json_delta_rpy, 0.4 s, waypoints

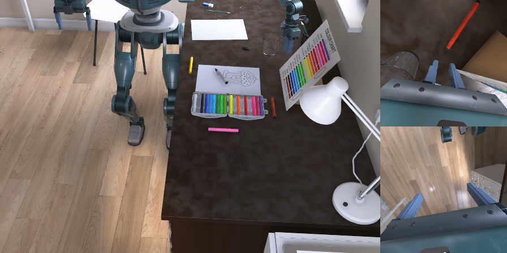R 400 -221 1064, -1 -1 -100, 0 100 -1, 110. L 149 704 829, 14 1 -99, 93 34 13, 27. Base. Camera 1853 335 1937, -72 -4 -70, -6 100 1

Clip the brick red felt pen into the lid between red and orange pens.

{"right": {"position": {"x": 0.1, "y": 0.1, "z": 0.0}}, "left": {"position": {"x": -11.1, "y": 87.5, "z": -12.8}, "rotation": {"roll": 2.9, "pitch": -0.8, "yaw": -17.5}}}
